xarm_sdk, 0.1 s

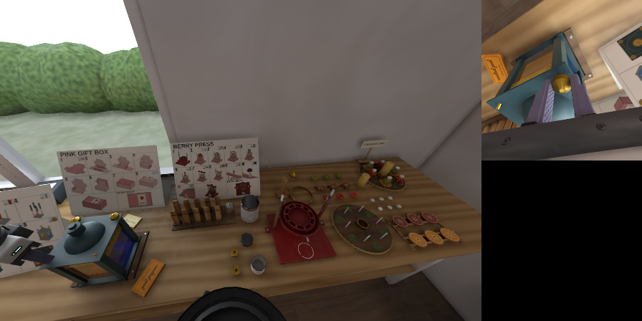R 488 496 205, 14 -4 -99, 26 97 0, 24. Base. Head -7 39. Camera 255 -10 676, 77 -9 -63, -12 -99 0
arm.set_servo_cartesian([487.8, 496.2, 205.2, -179.8, 8.5, 164.9])
arm.set_gripper_position(184)
base.move(0.0, 0.0, 0.0)
head.move(-7.0, 38.9)

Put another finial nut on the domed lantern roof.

arm.set_servo_cartesian([487.8, 496.2, 203.2, -179.8, 8.5, 164.8])
arm.set_gripper_position(0)
head.move(-7.1, 38.9)
